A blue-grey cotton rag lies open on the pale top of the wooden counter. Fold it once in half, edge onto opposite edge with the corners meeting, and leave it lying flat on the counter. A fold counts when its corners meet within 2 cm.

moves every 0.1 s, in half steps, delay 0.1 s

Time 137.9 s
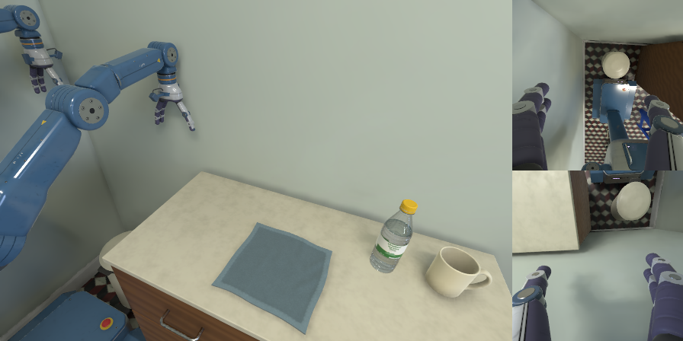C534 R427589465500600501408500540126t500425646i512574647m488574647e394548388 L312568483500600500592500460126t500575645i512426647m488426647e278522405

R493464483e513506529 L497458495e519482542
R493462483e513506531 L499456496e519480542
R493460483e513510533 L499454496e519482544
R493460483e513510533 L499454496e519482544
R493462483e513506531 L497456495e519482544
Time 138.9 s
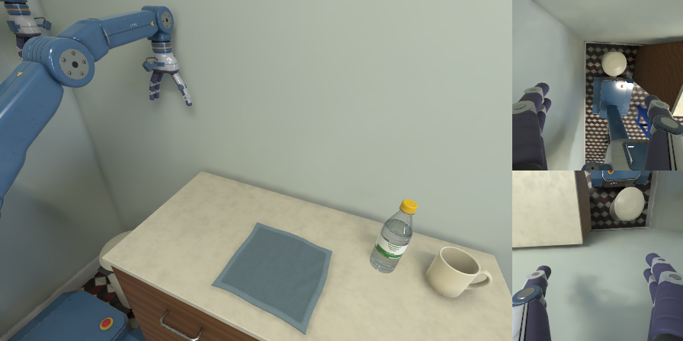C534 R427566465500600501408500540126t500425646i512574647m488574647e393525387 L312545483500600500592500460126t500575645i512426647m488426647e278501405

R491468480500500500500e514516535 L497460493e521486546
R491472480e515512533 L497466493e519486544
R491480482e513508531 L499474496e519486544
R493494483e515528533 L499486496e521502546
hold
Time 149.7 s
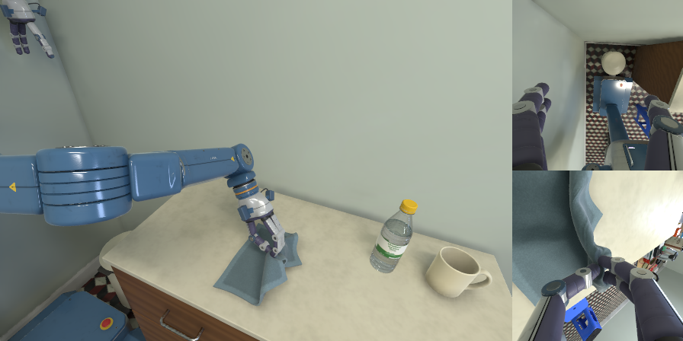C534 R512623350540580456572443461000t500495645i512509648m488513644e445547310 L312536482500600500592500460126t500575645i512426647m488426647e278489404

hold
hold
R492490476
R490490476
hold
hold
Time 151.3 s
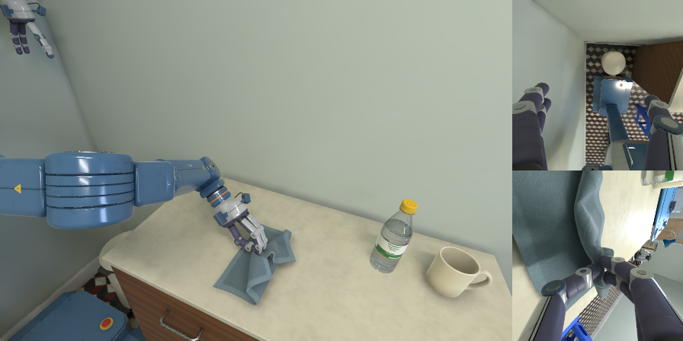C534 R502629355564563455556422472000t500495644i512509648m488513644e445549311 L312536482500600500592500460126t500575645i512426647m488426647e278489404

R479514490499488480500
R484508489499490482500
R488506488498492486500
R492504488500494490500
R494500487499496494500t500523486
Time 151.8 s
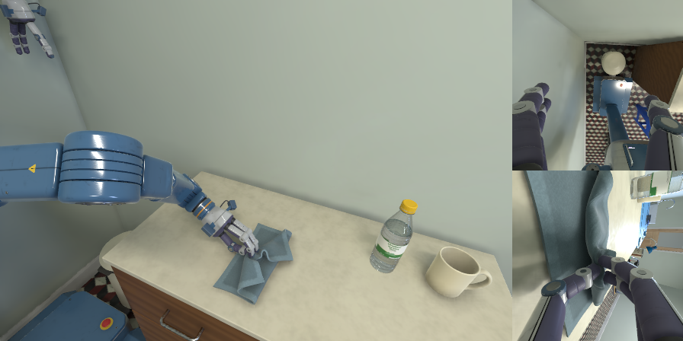C534 R498634357576551461546414477000t500496644i512509648m488513644e446547318 L312536483500600500592500460126t500575645i512426647m488426647e278489404

R496494485t500512492i500486492m500494497
Rt500491500i500506498m500507501
Rt500476501i500519499m500516502
Rt500473501i500522499m500518502
Rt500477501i500519500m500513502
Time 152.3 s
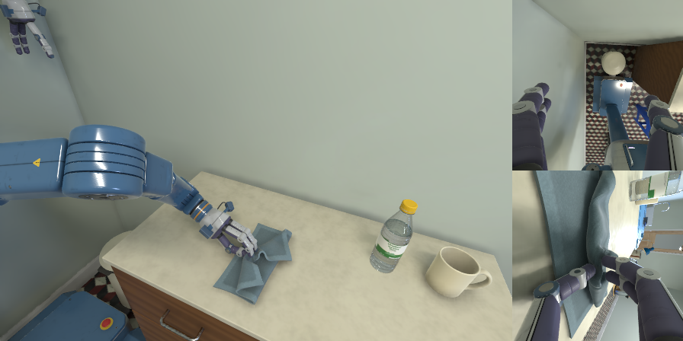C534 R498634357577550461545414477020t500483645i512518647m488522646e446547319 L312536482500600500592500460126t500575645i512426647m488426647e278489404

Rt500490501i500509500m500506501
Rt500493501i500502500m500501500
hold
R501494484t500493501
R501492484
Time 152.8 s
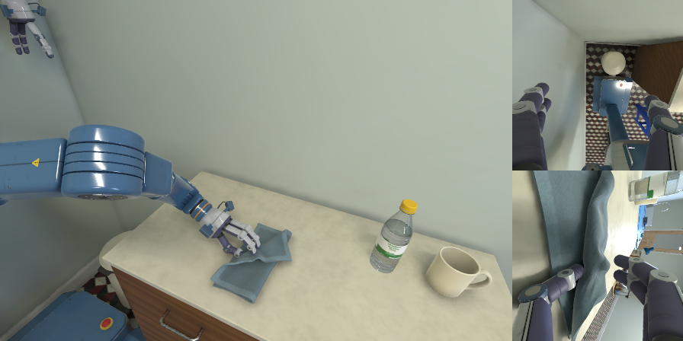C534 R498634357577550461545413477041t500472645i512530647m488530646e446547319 L312536482500600500592500460126t500575645i512426647m488426647e278489404

R503488484t500492501
R503488482t500492501
R503486482t500493501
R501486482
R494484485
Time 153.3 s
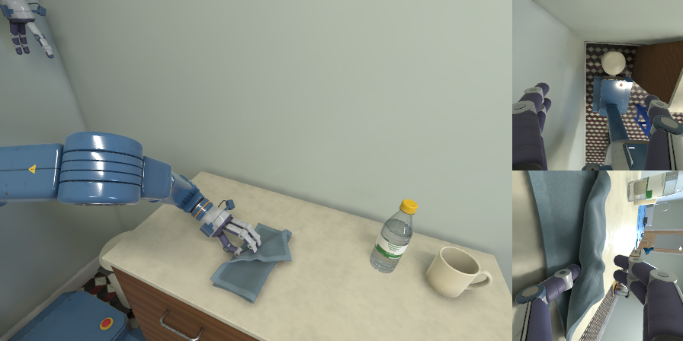C534 R499632357577550461545414477046t500467645i512530647m488530646e446548317 L312536482500600500592500460126t500575645i512426647m488426647e278489404

R486480489t500497501
R479470492
R479462492495498503500t500502500
R488456488485494526500t500505499
R503454480474492546500
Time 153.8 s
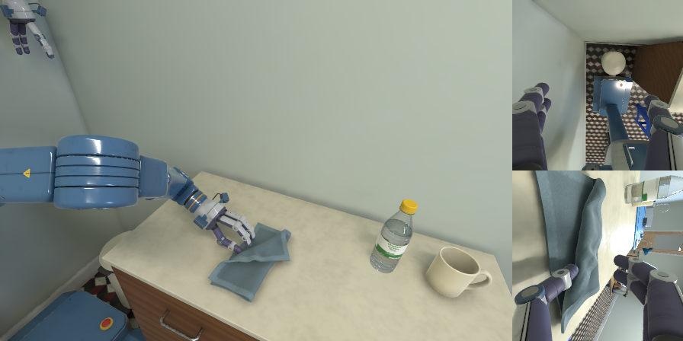C534 R494626360574555460552417482047t500466646i512530647m488530646e445549312 L312536483500600500592500460126t500575645i512426647m488426647e278489404

R529460472473486554500
R550470470478480555500
R558478467485476552500
R559482465492472549500
R557486465499470544500
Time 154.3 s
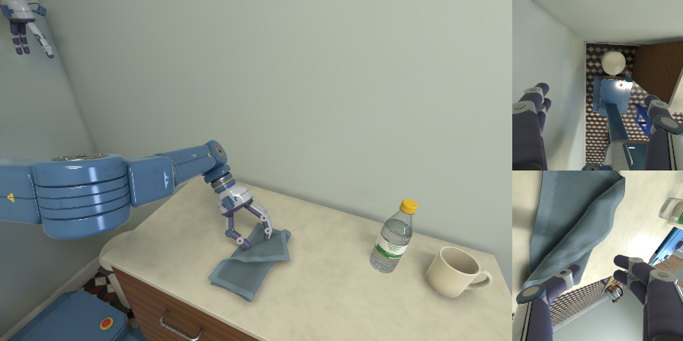C534 R506622358547579460587452508045t500468645i512530647m488530646e444549307 L312536483500600500592500460126t500575645i512426647m488426647e278489404

R554488467505466541500
R552492468512462539500
R554496471518458538500
R549498474523460532500
R541498476524464524500
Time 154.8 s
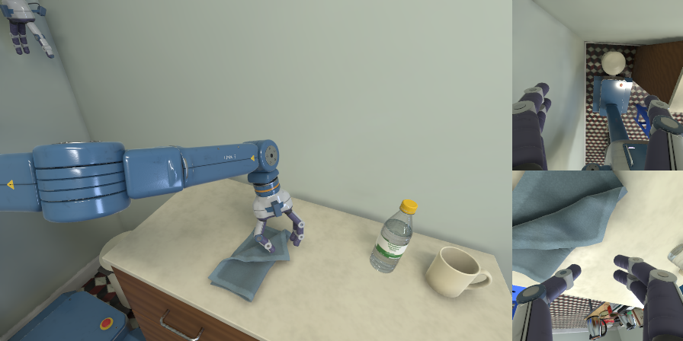C534 R523622354525595484591482536045t500468645i512530647m488530646e445545312 L312536482500600500592500460126t500575645i512426647m488426647e278489404

R534500479528466517500
R523504484531470511500
R513506486531476509500
R502504488528484505500
R493500491518492503500
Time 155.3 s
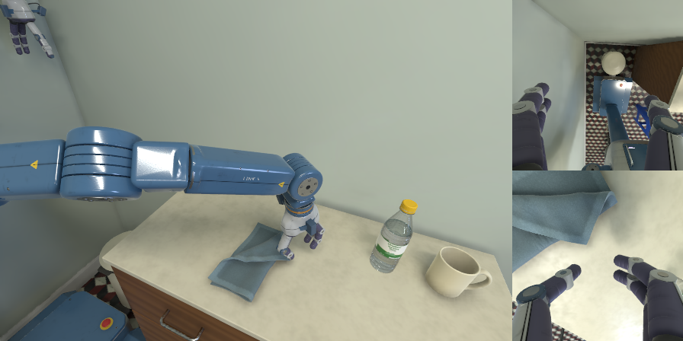C534 R531624353515598512583481553045t500468645i512530647m488530646e446547318 L312536482500600500592500460126t500575645i512426647m488426647e278489404

hold
hold
hold
R485494491
hold
R481498491t500511500i500490500m500490500
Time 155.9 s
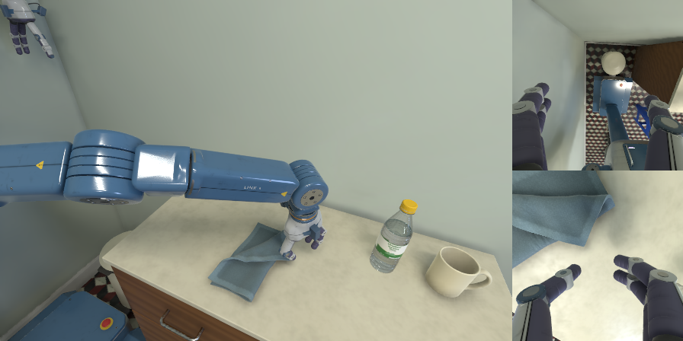C534 R532625353514598517582479554045t500468645i512530647m488530646e447549319 L312536483500600500592500460126t500575645i512426647m488426647e278489404

R474506487498500502500t500506499i500495499m500495499
R466516484497500504500t500503500i500496500m500497500
R461524481499500504500t500504500i500495500m500496500
R461530481499500506500t500509498i500494499m500494499
R463534481497500508500t500503500i500496500m500497500
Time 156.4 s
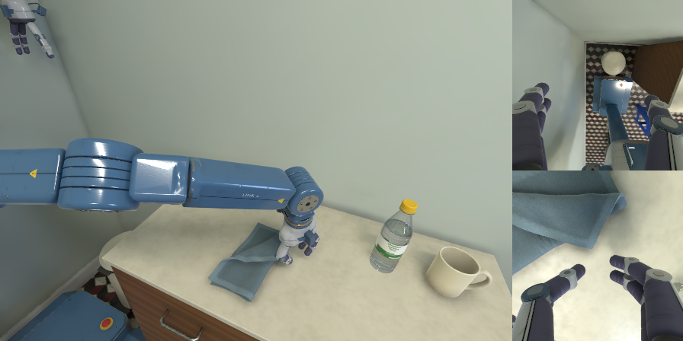C534 R528631352511598516582482554030t500476645i512523646m488523646e446551314 L312536483500600500592500460126t500575645i512426647m488426647e278489404

R470530487497500508500t500507498i500494499m500495499
R478522496497500506500t500513495i500489497m500489497
R485512506497500504500t500502500i500498500m500498500
R491500515t500495502i500504501m500502501
R495494517t500491504
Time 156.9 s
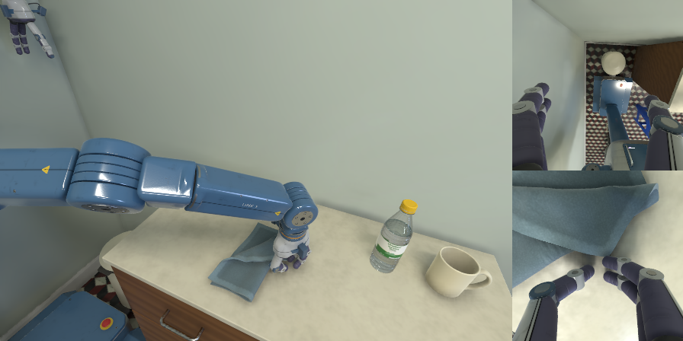C534 R525639352505599513583488555011t500487642i512514645m488515645e447552322 L312536483500600500592500460126t500575645i512426647m488426647e278489404

R495492517
R495496517t500496502i500502501m500502501
R497498518t500497501
R501498516500502500500t500497501
R501498516
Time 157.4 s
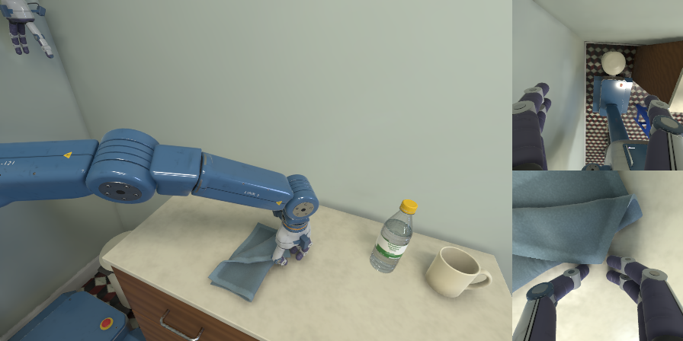C534 R527638358505599513583489555025t500479645i512520647m488520647e448556333 L312536482500600500592500460126t500575645i512426647m488426647e278489404

R492496521502498500500
R484492522
R481484517
R475474516500502498500
R470470519t500501500
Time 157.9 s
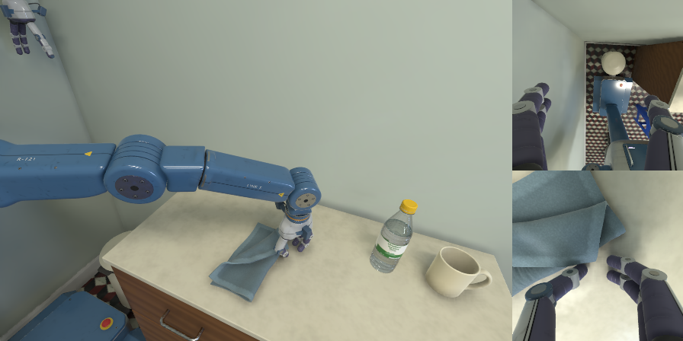C534 R528637365504599513583489555026t500477646i512520647m488520647e447557337 L312536483500600500592500460126t500575645i512426647m488426647e278489404

R466468523t500502500
R465470525500500498500
R467468525
R467472525
R465480528
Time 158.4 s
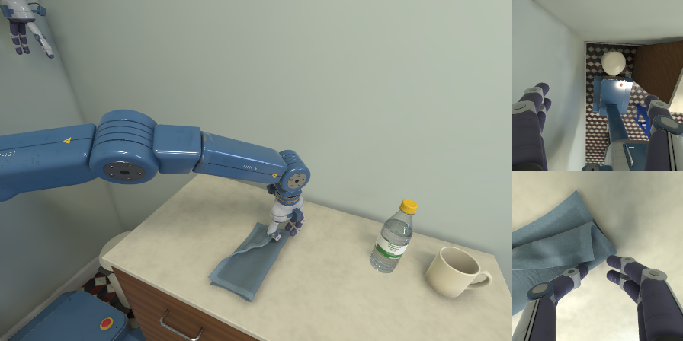C534 R522631374505599514582488555024t500479646i512520647m488520647e446545334 L312536483500600500592500460126t500575645i512426647m488426647e278489404

R462488534
R459496540
R458504544
R458512542
R460518542500502500500
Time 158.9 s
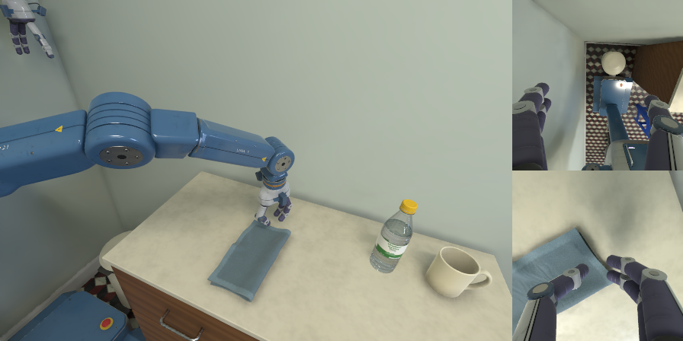C534 R514631387505599514582488555024t500479646i512520647m488520647e445541339 L312536483500600500592500460126t500575645i512426647m488426647e278489404

R462520542
R465502537500502498500t500489500i500511500m500511500
R471468526499500494500t500484500i500516500m500516500
R482440509499500492500
R500426490499502492500
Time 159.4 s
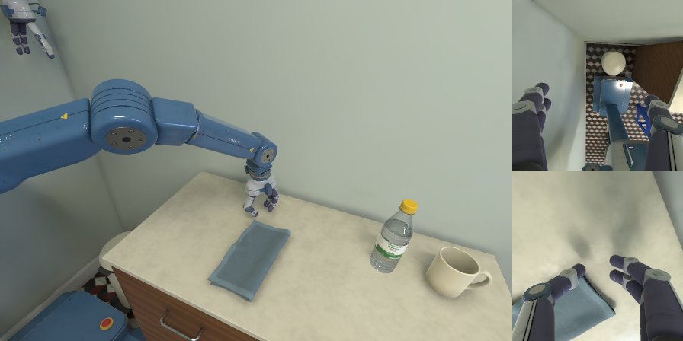C534 R507630400508599513582486555045t500468646i512531647m488530647e442535342 L312536483500600500592500460126t500575645i512426647m488426647e278489404

R518428477499502492500
R531438471499502492500
R538446468499502492500
R538454470499502494500
R531460471499502494500
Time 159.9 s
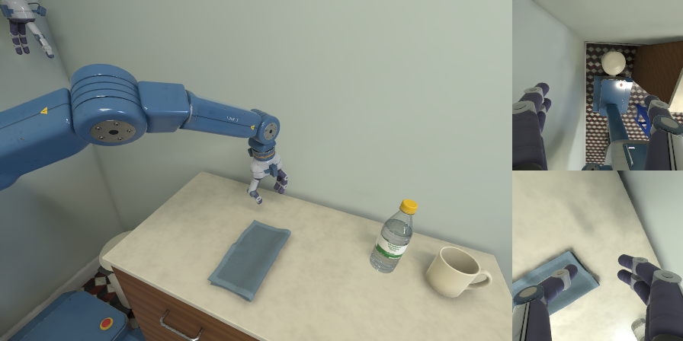C534 R514615397515598513581480555056t500463646i512536647m488536647e442532338 L312536483500600500592500460126t500575645i512426647m488426647e278489404

R527464472499502494500
R522470475499502494500
R518474477
R516478478499500496500
R509482481501500496500
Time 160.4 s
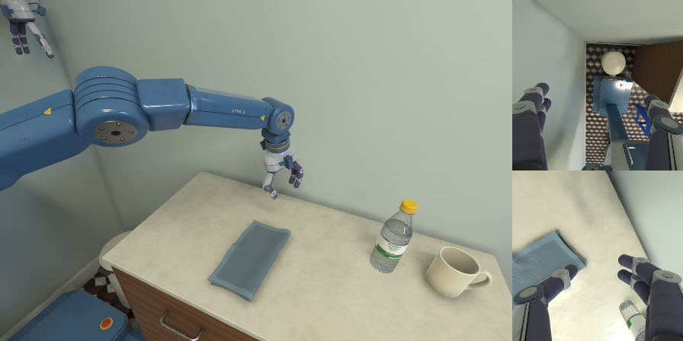C534 R524606392520597513581476554056t500463646i512536647m488536647e442534340 L312536482500600500592500460126t500575645i512426647m488426647e278489404

R503488484
R494494485500502498500
R490496488
hold
hold
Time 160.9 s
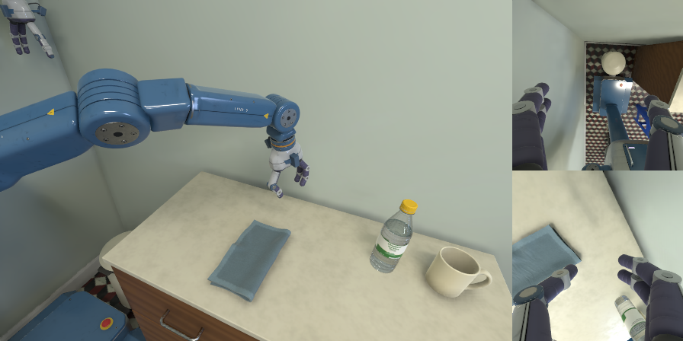C534 R526605391522597514580474554056t500463646i512536647m488536647e442534340 L312536483500600500592500460126t500575645i512426647m488426647e278489404

hold
hold
R490498488
hold
hold
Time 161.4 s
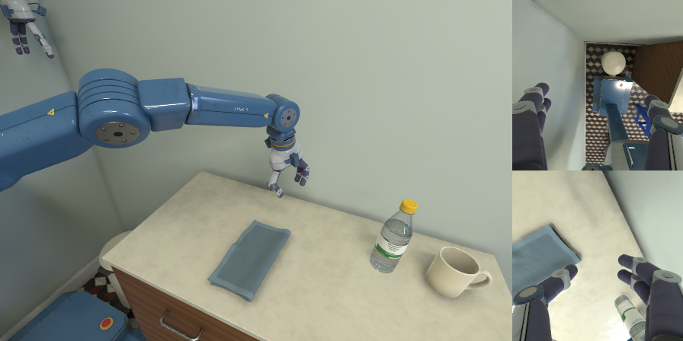C534 R526605391522597514580475554056t500463646i512536647m488536647e442534340 L312536483500600500592500460126t500575645i512426647m488426647e278489404

hold
hold
hold
hold
hold
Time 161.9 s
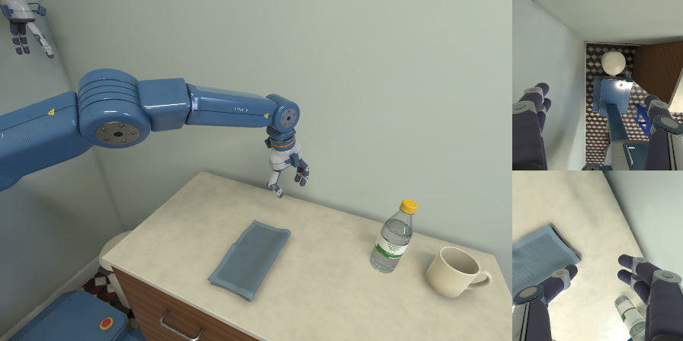C534 R526605391522597514580474554056t500463646i512536647m488536647e442534340 L312536483500600500592500460126t500575645i512426647m488426647e278489404

done
